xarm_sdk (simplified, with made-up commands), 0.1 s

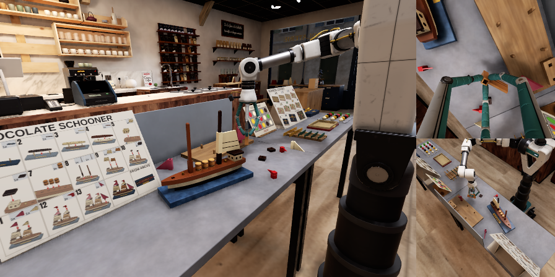R 503 -264 112, 0 0 -100, 51 -86 0, 15, tips 0 -14 198, 13 7 199, -13 7 199. Base. Camera -13 535 386, 66 -69 -30, -73 -68 -3
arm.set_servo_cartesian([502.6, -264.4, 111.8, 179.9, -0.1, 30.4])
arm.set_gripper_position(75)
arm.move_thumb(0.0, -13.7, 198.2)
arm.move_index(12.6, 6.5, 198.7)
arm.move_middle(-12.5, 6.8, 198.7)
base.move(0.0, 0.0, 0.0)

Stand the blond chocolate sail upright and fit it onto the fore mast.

arm.set_servo_cartesian([497.9, -221.8, 166.5, 180.0, -0.1, 25.4])
arm.set_gripper_position(2)
arm.move_thumb(0.0, -6.3, 195.3)
arm.move_index(0.5, 0.3, 194.4)
arm.move_middle(0.1, 0.0, 193.6)
base.move(0.0, 0.1, 0.0)
